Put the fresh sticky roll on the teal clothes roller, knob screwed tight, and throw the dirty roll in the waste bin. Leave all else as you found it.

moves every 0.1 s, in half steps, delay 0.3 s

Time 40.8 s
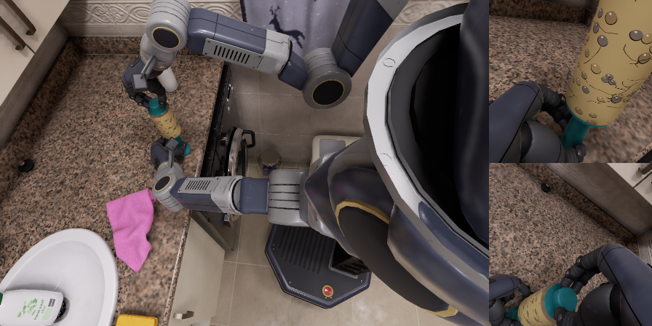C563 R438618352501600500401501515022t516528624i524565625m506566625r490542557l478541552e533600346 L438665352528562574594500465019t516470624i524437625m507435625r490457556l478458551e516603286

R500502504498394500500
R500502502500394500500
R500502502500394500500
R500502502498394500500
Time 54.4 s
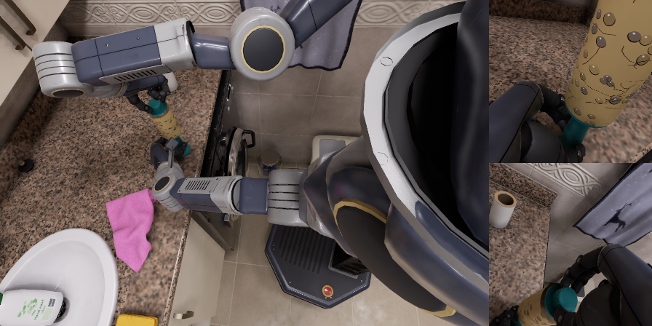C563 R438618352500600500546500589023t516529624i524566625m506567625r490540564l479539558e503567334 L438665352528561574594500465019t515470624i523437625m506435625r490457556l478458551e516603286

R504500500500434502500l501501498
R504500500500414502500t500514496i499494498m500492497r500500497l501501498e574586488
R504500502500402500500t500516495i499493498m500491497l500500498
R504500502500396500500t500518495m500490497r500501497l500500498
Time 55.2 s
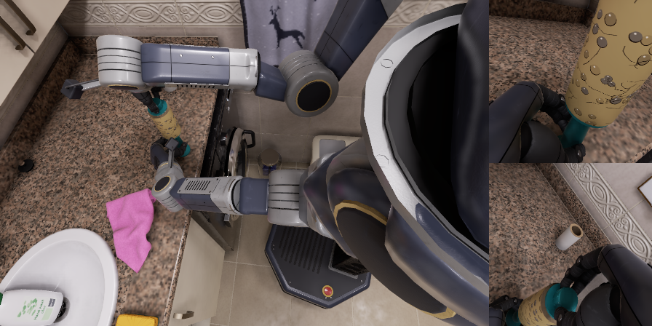C563 R438618352501600499449501586022t516528624i523565625m506566625r491541558l479541553e526592336 L438665352528561574594500465019t515470624i523437625m506435625r490457556l478458551e516603286

R502500504500396500500
R502500504500396500500r500501499
R500500504498396502500
R500500502498396500500
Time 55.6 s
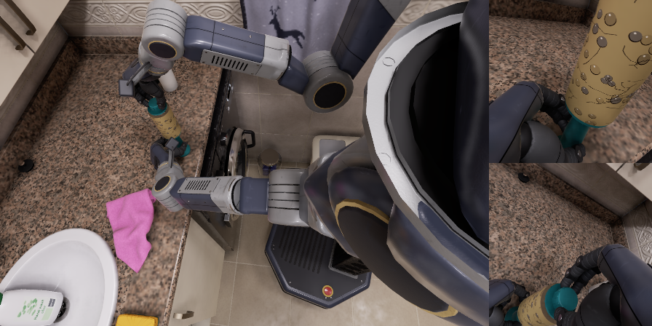C563 R438618352501600500403501524022t516528624i523565625m506566625r490541557l478541551e533600345 L438665352528561574594500465019t515470624i523437625m506435625r490457556l478458551e516603286

R500500502498396500500e445474531
R500500504498394500500
R500500502498394500500t499518494r500501499
R498500502498396500500
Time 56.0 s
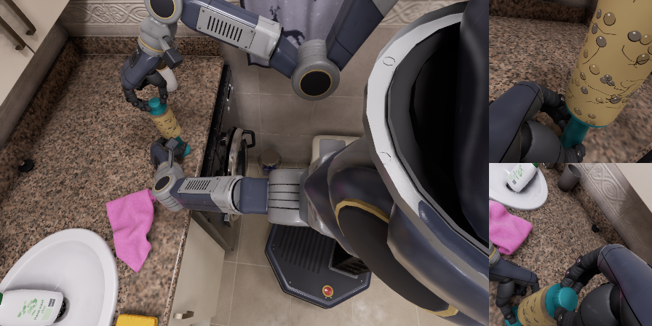C563 R438618352501600501415501448022t516528624i523565625m506566625r490542556l478541551e526597352 L438665352527561574594500465019t515470624i523437625m506435625r490457556l478458551e516603286

R498500502498396500500
R500500502498400498500
R502500502498410498500
R502500502500422498500
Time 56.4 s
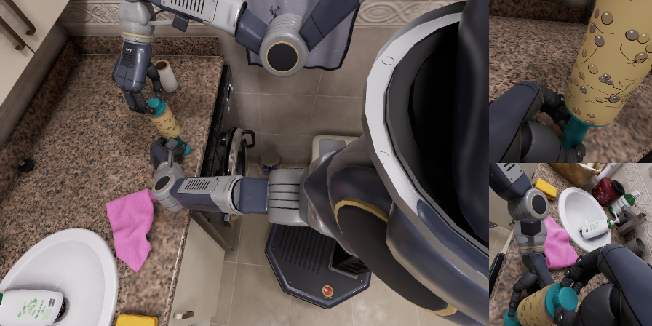C563 R438618352499600501477501403022t516529624i523565625m506566625r490543556l478541551e511586361 L438665352527561574594500465019t515470624i523437625m506435625r490457556l478458551e516603286

R502498502500450500500
R504494502
R504492500
R502492500t499512497i500496499m500492497
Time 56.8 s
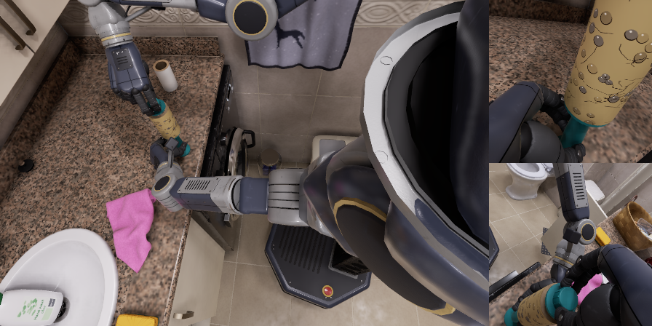C563 R437618352500600500532500405022t515529624i523565625m506566625r490543556l478541551e500570366 L438665352528561574594500465019t515470624i523437625m506435625r490457556l478458551e516603286

R500494500500500500500t499511497
hold
R502498500i499496499
hold
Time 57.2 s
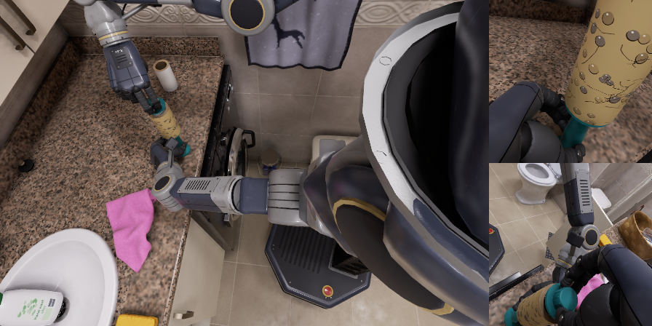C563 R438616352500600500533500406023t514529624i524566625m506567626r490543556l478541551e499570366 L438665352528561574594500465019t515470624i523437625m506435625r490457556l478458551e516603286

R504496500
R504482510500508500500
R506470520500516500500
R507480534500524500500
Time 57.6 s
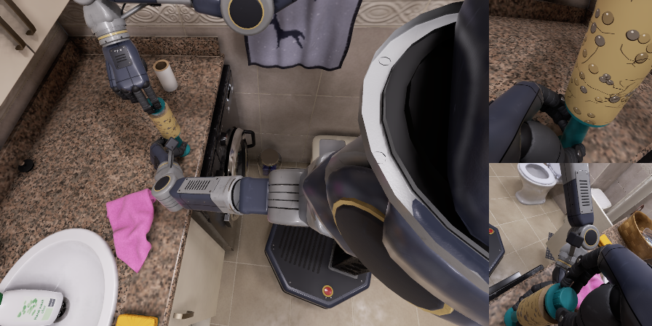C563 R438616353500600500533500406023t514528624i524566625m506567626r490543556l478541551e499570366 L438665352528561574594500465019t515470624i523437625m506435625r490457556l478458551e516603286

R507498544500532500500
R509508550500536498500
R509510548500538500500e520528508
R509514546500538500500t501512497
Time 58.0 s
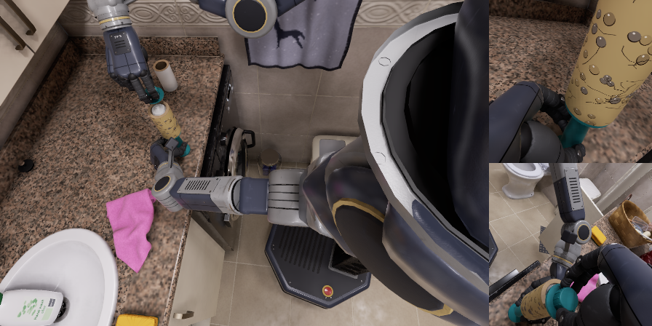C563 R438612360500600500516500401023t513528624i524565625m506567626r490543556l478541551e502574368 L438665352528561574594500465019t515470624i523437625m506435625r490457556l478458551e516603286

R507518544500536500500t502514496i499495499m500490496
R507524540502536500500t502512497i499496499m500491496
R505530536502538500500
R505538530500538500500
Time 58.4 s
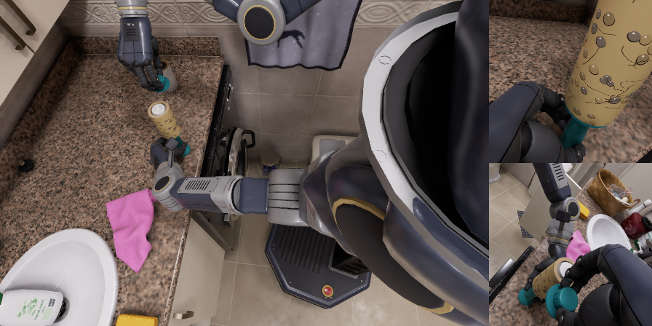C563 R440616370500600500488500401023t514528624i524565625m506567625r490543556l478541551e507581370 L438665352528561574594500465019t515470624i523437625m506435625r490457556l478458551e516603286

R505546528500536500500
R505556522500536500500
R504564518500536502500 Lt500472489m500515494
R504572512502536502500t501514496
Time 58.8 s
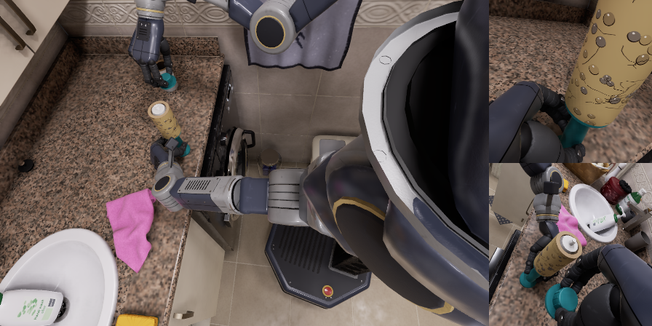C563 R440624378501600500460500408023t515528624i523565625m506566625r490543556l478541551e514587370 L438665352528561574594500465019t514470624i523437625m506435625r490457556l478458551e516603286

R504578508502536500500
R502582506500536500500t501515496i499495499m500491497
R502584504500538502500t501517495i499494498m500490496
R502586504502538502500t501518495m499489496
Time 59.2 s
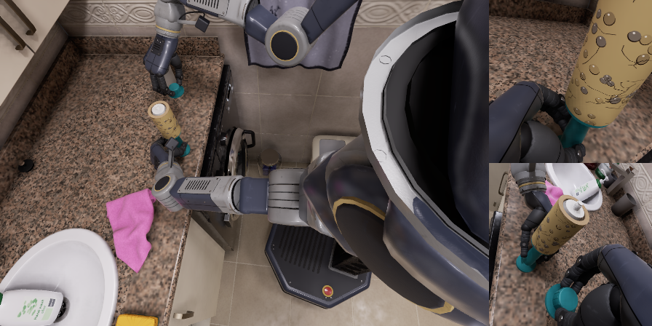C563 R441640381501600500436500423023t515528624i523565625m506566625r490543556l478541551e521594368 L438665352528561574594500465019t515470624i523437625m507435625r490457556l478458551e516603286

R502586502502534500500
R502576502500526500500
R502562500500516502500
R502546500
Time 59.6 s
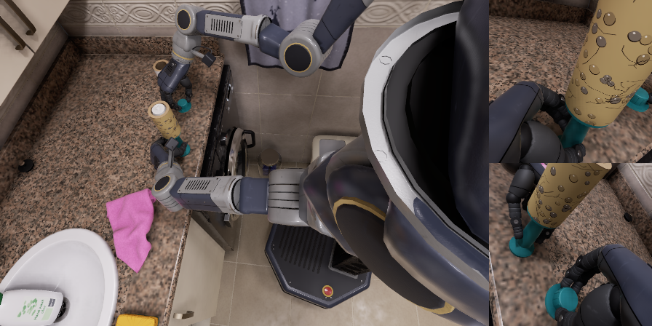C563 R441659382501600500417501444022t515528624i523565625m506566625r490543556l478541551e528598365 L438665352528562574594500465019t515470624i523437625m507435625r490457556l478458551e516603286

R502536500
R500518500t501515496i499495499m500490496
R500504498t500512497i500497500m500492497
R502502498502500500500i500496500m500491497
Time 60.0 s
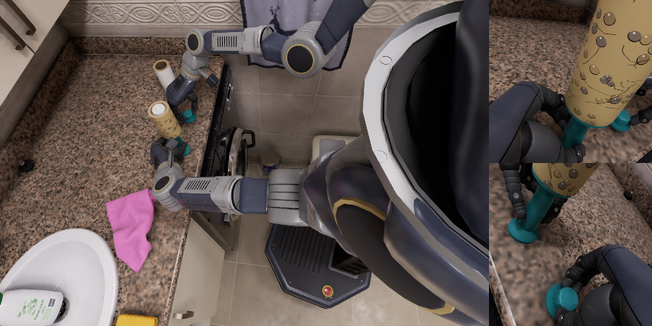C563 R441671382500600499414500450022t515529624i523565625m506566625r490543556l478541551e528598365 L438665352528561574594500465019t515470624i523437625m507435625r490457556l478458551e516603286

Rt500515496i499495499
R502502498500500500500t500513497m500492497
R502500498t500505499i500498499m500497499
Rt500499500i500501500m500501500
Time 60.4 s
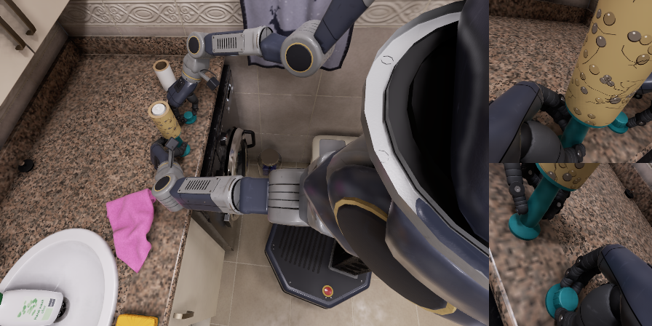C563 R441671382500600500413500450023t515528624i523565625m506566625r490543556l478541551e528598365 L438665352528561574594500465019t515470624i523437625m507435625r490457556l478458551e516603286

R502498498t500498500i500503500m500502500
R502496498t500497500i500504500m500503500
R502480498t500496500i500505500m500504500
R502458498500502500500t500489500i500511500m500511500r500499502l500499503e504502488
R504444494494512500500t500482500i500518500m500518500r500498506e510506480
R504440488488522500500t500482500i500518500m501518500r500499505l501497504
